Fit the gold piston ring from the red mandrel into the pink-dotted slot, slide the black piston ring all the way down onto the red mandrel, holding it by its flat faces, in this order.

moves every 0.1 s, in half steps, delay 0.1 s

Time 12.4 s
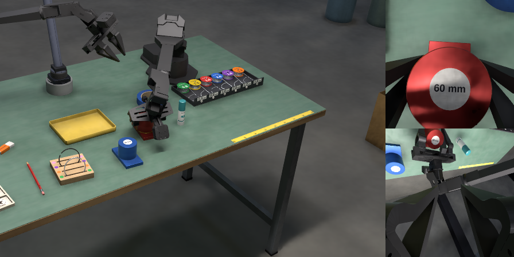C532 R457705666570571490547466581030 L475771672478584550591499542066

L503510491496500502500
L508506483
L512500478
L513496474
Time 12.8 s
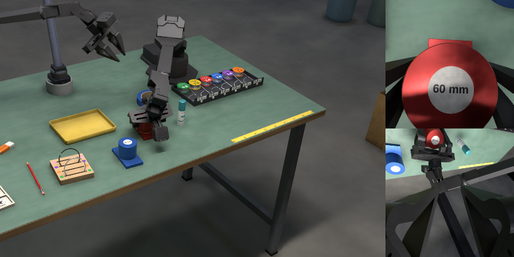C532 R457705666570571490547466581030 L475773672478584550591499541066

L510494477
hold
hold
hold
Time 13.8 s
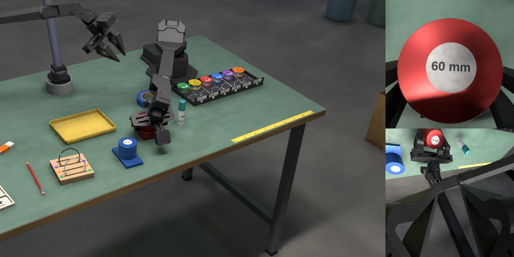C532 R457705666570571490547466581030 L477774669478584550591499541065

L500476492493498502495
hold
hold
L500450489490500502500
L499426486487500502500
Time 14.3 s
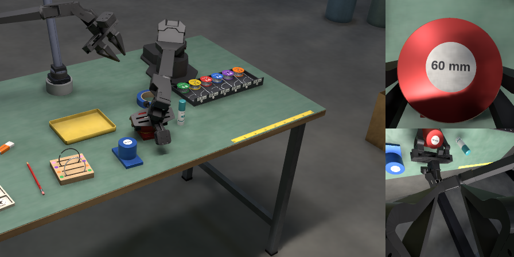C532 R457705666570571490547466581030 L477774669477584550591500542065

L501408484
L502394483
L501390484487498502500
L499394486
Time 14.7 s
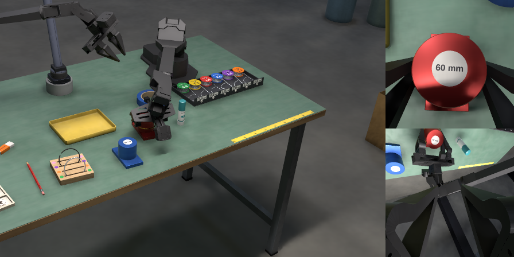C532 R457705666570571490547466581030 L477768669477583550591500542065

L500396489
L498398490
L498404490
L500414492
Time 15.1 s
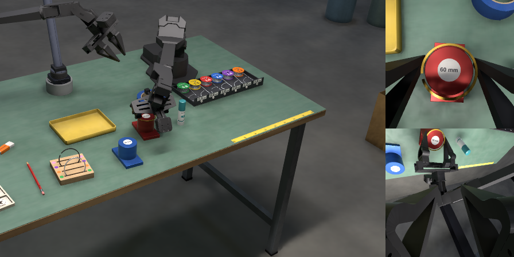C532 R457705666570571490547466581030 L477760669477583550591500542065

L500426492
L500438492
hold
hold
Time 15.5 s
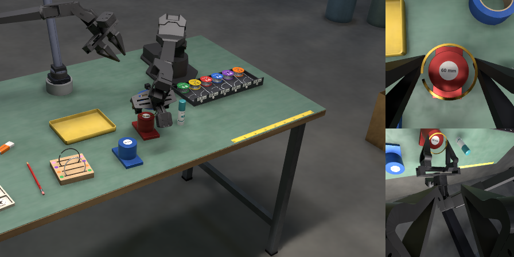C532 R457705666570571490547466581030 L477757669477583550591500542065

R508484500501498493500 L498450493485492508500
R514488499 L498450496481484515500
R520492499 L498442496475474521500
R518494498 L497434494473468526500
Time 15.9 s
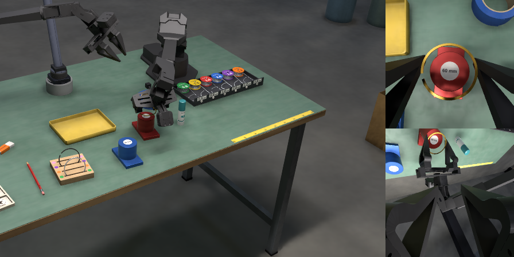C532 R458706667570570490546465582030 L476756669472583547589504545065

R518494498 L497426492470466529500
R518494498 L495424490467466532500
R518494498 L495424490466464531500
R518494498 L495424490466464531500
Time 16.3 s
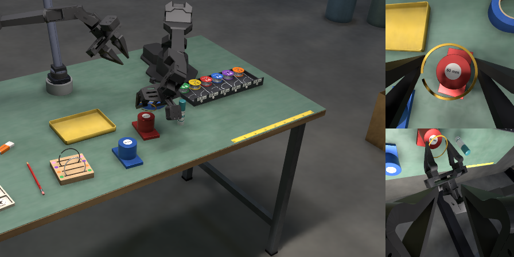C532 R461708667570570491546465582030 L476752668452582532578522559065

R518494498 L494422492467464532500
R520494496 L494422492467464532500
R520494496 L493422493469464531500
R520494496 L494422495469464531500
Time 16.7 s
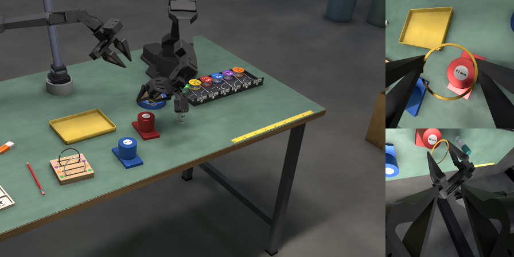C532 R463710666570571491546465582030 L475746667435575512561541568065

R520494496 L494422495469464531500
R520492496 L494422495469464531500
R520492496 L493422493469462531500
R521494495503500494500 L493424493469462531500
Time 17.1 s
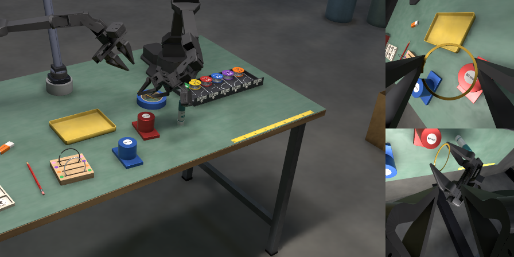C532 R465713666570571491546465582030 L474740667423564491539557572065

R518494495 L495426493469462531500
R518494495 L498426496470464529500
R518494495 L500428497470464529500
R518492495 L503428497471464528500
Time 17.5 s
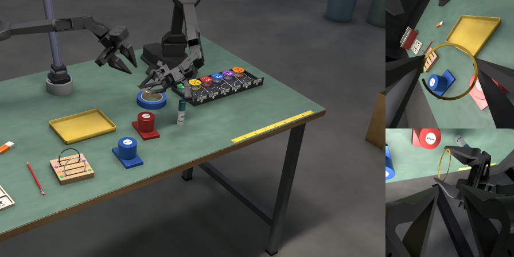C532 R468715666570571491546465581030 L473734666418548469515570570065

R514488497500500494500 L503434497474468525500
L500438497477472522500
L499446499481478518500
L496452499483484512500
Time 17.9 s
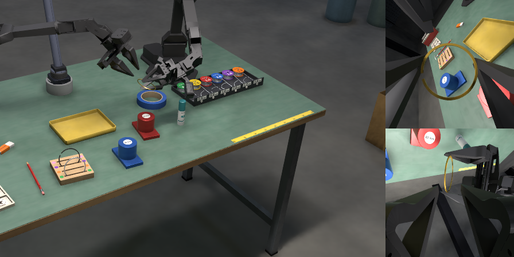C532 R469717665570571491546464581030 L473729665419534452495577564065

R503478497 L496458502488490508500
hold
hold
L497466503
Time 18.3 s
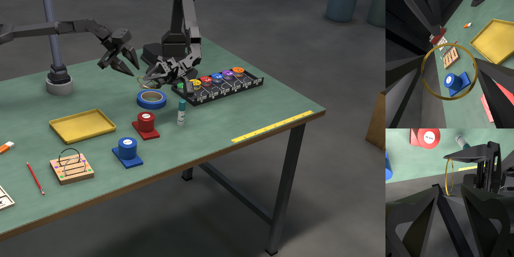C532 R469717665570571491546464581030 L472727665420529447488578561065

R503476497501500493486
R500466494505496488500 L497470500
R498456493511490480500 L499472499492500500500
R497454492516486477500 L499474499
R498438490520486470500
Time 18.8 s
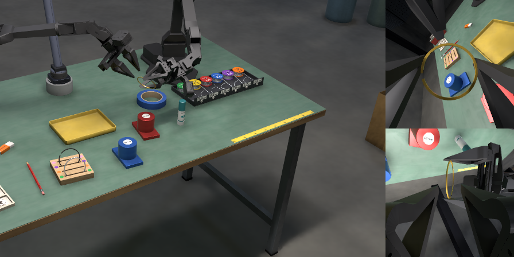C532 R470718666571570492545463581030 L472727665420529447488578561065

R498432490520486470500
R503442491516490474500
R505468494511494483500
R508488497507498490500
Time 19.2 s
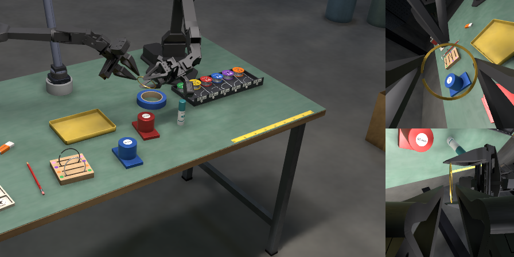C532 R471721665576564505534452581016 L472727664420529447487578561065

R506490500
hold
hold
R501488499
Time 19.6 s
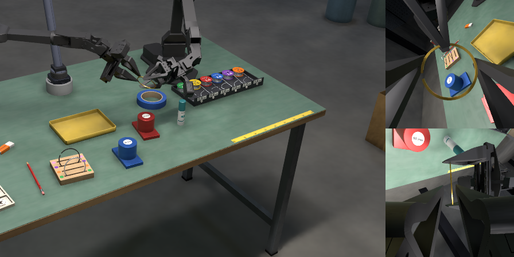C532 R472722664578562508532449580016 L472727664420529447487578561065

R501486499500500497484
R501474499501500496500
R501462501501500493500
R501460501
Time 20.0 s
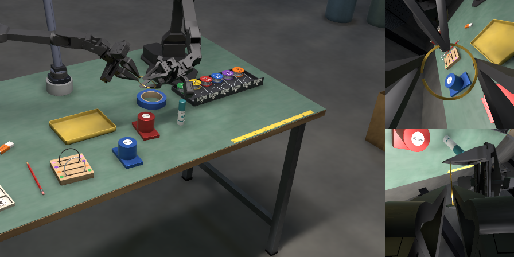C532 R472722664578562508532449580008 L472727664420529447487578561065

hold
hold
R501462499501500493500
hold
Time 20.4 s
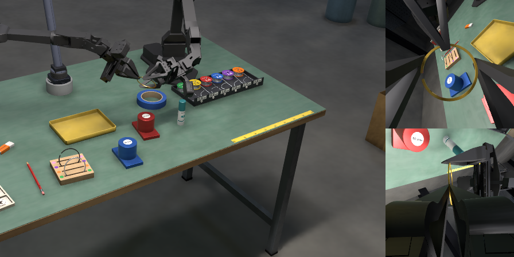C532 R472722665578562508532449580001 L472727664420528447487578561065

hold
L499476499494500500510
hold
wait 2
L497476500
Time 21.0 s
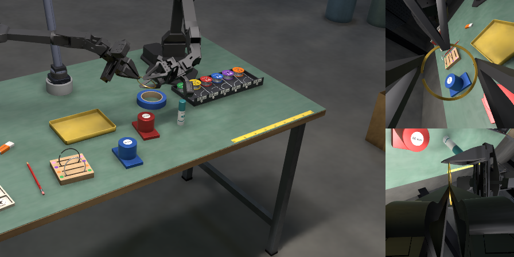C532 R472722665578562508532449580001 L472727664420528447487578561066

L490468502
L482462505492500500500
L476460505
L473456505
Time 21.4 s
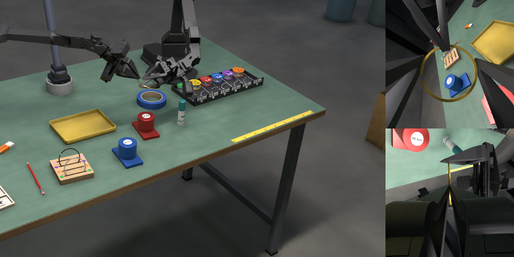C532 R472722665578562508532449580001 L471727664420528447487578561066

hold
L487462505492498500500
L493466505
hold
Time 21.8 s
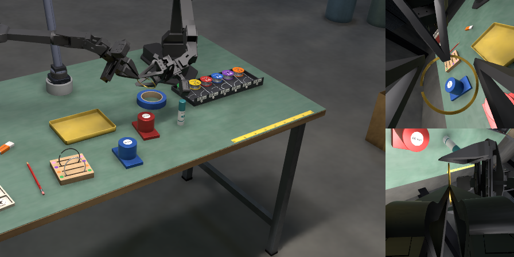C532 R472722665578562508532449580001 L469726665420528447487578561066

L499466507
L505458521
L510448539492502500500
L511440559
